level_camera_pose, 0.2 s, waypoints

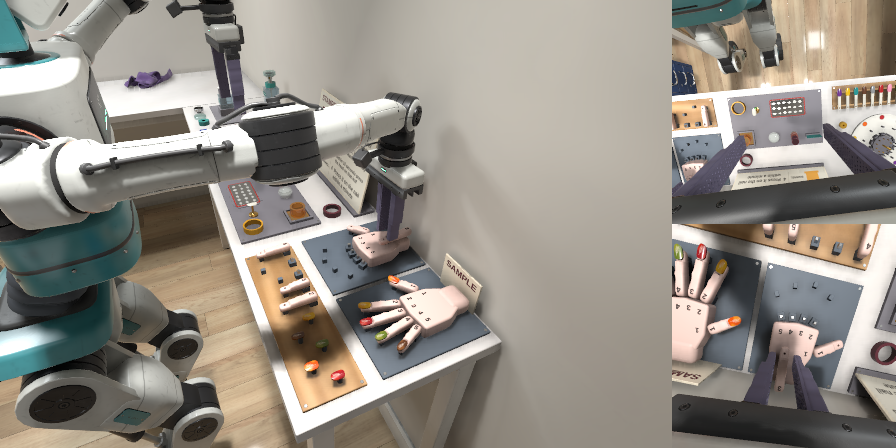R 112 487 643, 0 100 0, -48 0 88, 28. L -248 286 889, 0 100 0, -46 0 89, 128. Base. Camera 556, 0 59 81, 100 0 0
R528622411500600500452500588028 L438572472500600500454500589128 B500500500

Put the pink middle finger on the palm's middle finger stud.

hold
